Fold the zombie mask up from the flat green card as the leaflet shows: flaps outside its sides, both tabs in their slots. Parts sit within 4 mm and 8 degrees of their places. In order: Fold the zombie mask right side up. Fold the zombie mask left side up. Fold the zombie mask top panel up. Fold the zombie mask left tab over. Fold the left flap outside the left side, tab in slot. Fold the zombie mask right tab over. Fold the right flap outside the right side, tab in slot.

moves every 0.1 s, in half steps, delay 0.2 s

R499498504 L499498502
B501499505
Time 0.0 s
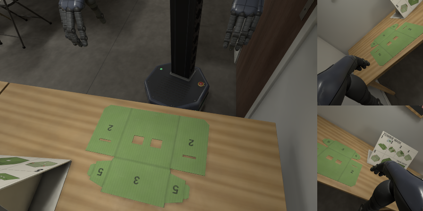C556 R440576374511599493467497406096t515488623i521606624m504606625r487607622l472604602e415575458 L544587374494600498535504594096t515512623i521394624m504394625r487393622l472396602e599580449

B504498517
B508496534
R500500500 L499500502 B511494549
B513493560
B515493565
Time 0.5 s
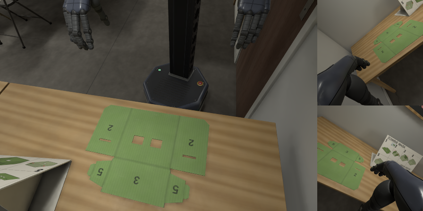C556 R449576367511599494476497403096t515488623i521606624m504606625r487607622l472604602e416575448 L552587376494600497526504596096t515512623i521394624m504394625r487393622l472396602e600580455

B516493566
B514493563
B512494555
B509495542
B506497526
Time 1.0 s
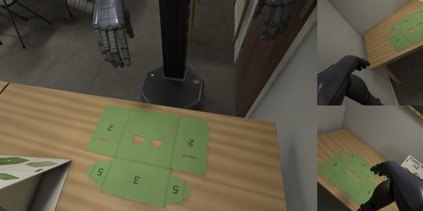C556 R471577351512599497498498400096t515488623i521606624m504606625r487607622l472604602e421574426 L570587383495600496505504600096t515512623i521394624m504394625r487393622l472396602e599580470

hold
hold
B500500500
R499502502 L499502502
R497512501e500512500 L499512502e501512498
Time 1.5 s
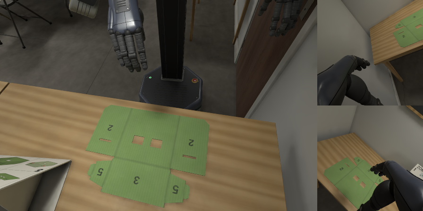C556 R478576348512599498504497400096t515488623i521606624m504606625r487607622l472604602e424574417 L575587387495600495498504600096t515512623i521394624m504394625r487393622l472396602e598580476

R497524501e501524498 L497524501e501526496
R499534502e501536498 L497534503e503536497
R499542502e500542500 L499542504e500542500
R499552504e500548504 L499552502e492548505
R499548504e500546504 L499548502e495544502
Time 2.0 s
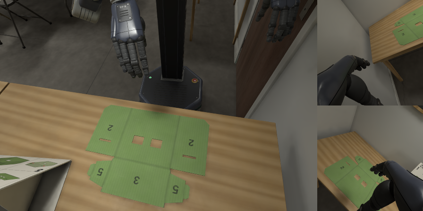C556 R479583348512599498505497400096t515488623i521606624m504606625r487607622l472604602e424579417 L575593387495600496498504600096t515512623i521394624m504394625r487393622l472396602e598585476

R499540502e500540500 L499540504e500540500
R497538501e501540498 L499538504e501540498
R497540501e500540500 L499538502e501542498
R499540504e500540500 L499540502e501540498
R499536504e501538498 L497538501e503540497
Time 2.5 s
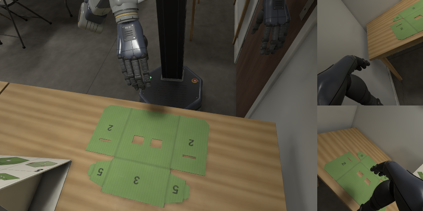C556 R479597348512599498505497400096t515488623i521606624m504606625r487607622l472604602e424594417 L575607387495600495498504600096t515512623i521394624m504394625r487393622l472396602e597600477

R499536504e501540498 L499536502e503540497
R499538502e501540498 L499536504e503540497
R499542502e500542500 L499540504e501542498
R499540502e500542500 L497542501e501542498
R499540502e500540500 L497542501e501542498
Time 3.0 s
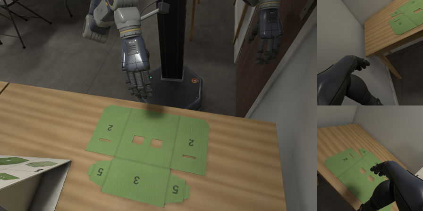C556 R479607348512599498505497400096t515488623i521606624m504606625r487607622l472604602e424603417 L575617387495600496498504600096t515512623i521394624m504394625r487393622l472396602e597609477

R499540502e500540500 L499540502e501542498
R497538501e500540500 L499536502e503540499
R497530503e501536496 L499530502e508534495
R499520504e500526494 L499520502e512526492
hold
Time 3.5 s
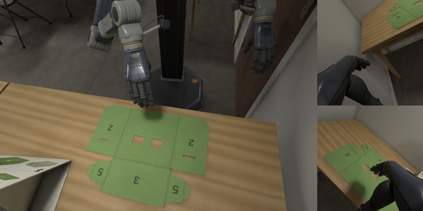C556 R479618348512599498505497400096t515488623i521606624m504606625r487607622l472604602e424614417 L575628387495600495498504600096t515512623i521394624m504394625r487393622l472396602e597620477

hold
hold
hold
hold
hold
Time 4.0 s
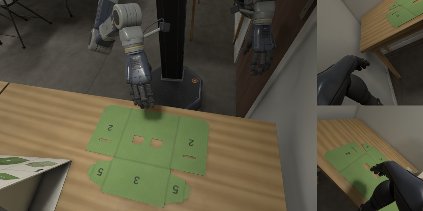C556 R479619348512599498505497400096t515488623i521606624m504606625r487607622l472604602e424618416 L575630387495600496498504600096t515512623i521394624m504394625r487393622l472396602e599623476

Rt518509502i501507497m500503500r500501500
Rt548539497i502520490m500516497r499508497l499502499
Rt558569479i504529482m500529491r498521491l496506496
Rt535587459i505530476m500537482r497525486l492512490
Rt497577456m501529481r496526482l491514488
Rt481547471l492513487
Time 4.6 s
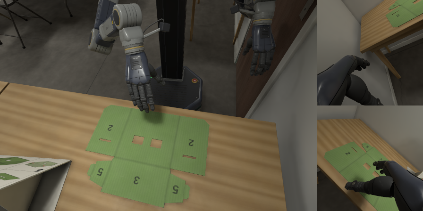C556 R479620348512599498505497400076t573539613i524630611m504630620r486622616l469608600e424618416 L575630387495600496498504600096t515512623i521394624m504394625r487393622l472396602e599623476

Rt484520488i500503496r499506495l496505494
Rt492504500i497493507m499493506r500498501l498502497
Rt495489508i491463523m499453523r501473516l500492506
Rt489474512i492431525m500408505r504430514l505460515
Rt478461508i496423513m502407465r506408478l513428495
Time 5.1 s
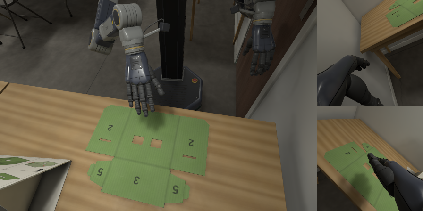C556 R479620348512599498505497400025t559600578i524634607m504646609r483639604l461618591e424618416 L575630387495600496498504600096t515512623i521394624m504394625r487393622l472396602e598623476

Rt468455495i499450501m502445453r506432452l515433463
Rt476469493i499479497r503473454l504464458
Rt486483495i500494498m501497491
Rt495496498i500497499m500499494r500500492l503500492
Rt497498498i500495499m500500495l501501496
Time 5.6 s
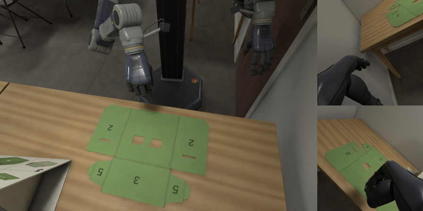C556 R479620348512599498505497400000t525547582i517554626m506544580r490540570l476538566e424618416 L575630387495600496498504600096t515512623i521394624m504394625r487393622l472396602e598623476

Ri500496499r500500499l501501497 Lt517491502i501493497m500497500
Lt548461497i502480490m500484497r499493498l499498499
Ri500499500 Lt559431479i504471482m500471491r498479491l496494496
Lt536413459i505470476m500463482r497474486l492488490
Lt497423456m500471481r496474481l491486488
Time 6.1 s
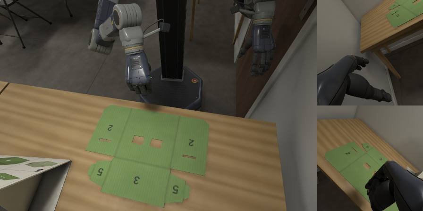C556 R479620348512599498505497400000t521545580i517548624m506543574r490540566l478539560e424618416 L575630387495600496498504600092t551490624i522382619m504383624r487388620l471394602e598623476

Lt480453472l492487487
Lt484481489i500497496r499494495l496495494
Lt494498500i497507507m500505505r500501501l498498497
Lt494511509i491537523m500543522r501523515l500508506
Lt488526512i492569525m500590508r504573513l505540515
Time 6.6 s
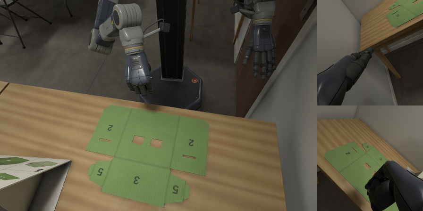C556 R479620348512599498505497400000t521544580i517547624m506543574r490540566l478539560e424618416 L575630387495600496498504600031t562400576i526361602m504348604r483359601l461381590e598623476

Lt477538507i496577513m502594469r506594477l513572495
Lt468543497i499550501m503558449r506569450l515567463
Lt477529493i499521497r503526455l504536458
Lt487516496i500506498l505507476
Lt495503496i500503499r500500494l503500492
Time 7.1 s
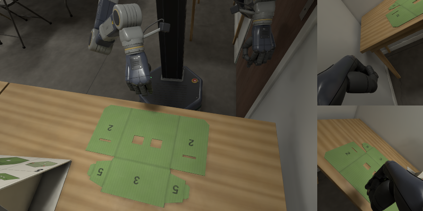C556 R479620348512599498505497400000t521544580i517547624m506543574r490540566l478539560e424618416 L575630387495600496498504600000t531445586i517446627m506455581r490460577l473461576e598623476

Lt497503497i501505499l501499496
R493500497497502501500 Li500504499l501499497
R478506485493508502500e486504508 Li500503499
R459512474485514501500e470506516
R439514464477520500500e456508526
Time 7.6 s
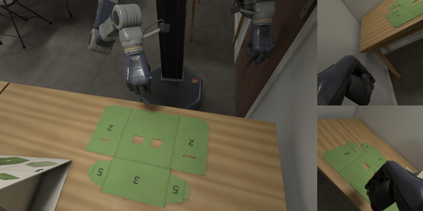C556 R478620347512599496503496400000t521544580i517547624m506543574r490540566l478539560e424618417 L575630387495600496498504600000t522456580i517452625m506456575r490460566l478461560e598623476

R426516459471524502500e448512536
R417520460467524502500e444512545
R413520465463520503500e443514555
R417520477463514503500e444516562
R430520488465508502500e449516566
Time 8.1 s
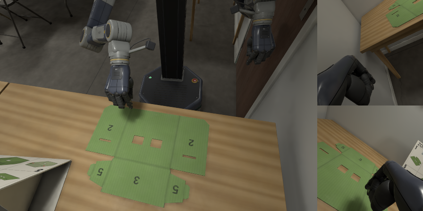C556 R459625335507595470484471405000t521544580i517547624m506543574r490540566l478539560e412620424 L575630387495600496498504600000t522456580i517454624m506456575r490460566l478461560e599623476

R444522500470502501500e458514565
R460520508474498501500e466512562
R473518513479496498500e476510553
R484514513484494498500e484508543
R493510512490494498500e489504530
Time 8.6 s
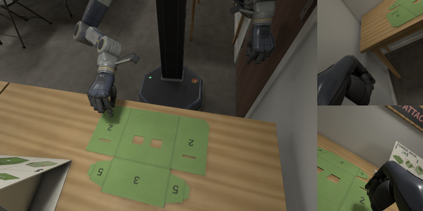C556 R443630333504583444481446418000t521544580i517547624m506543574r490540566l478539560e400624442 L575630387495600496498504600000t522456580i517454624m506456575r490460566l478461560e599623476

R497506507e494502515
R499502504498500499500e499500504
hold
hold
hold
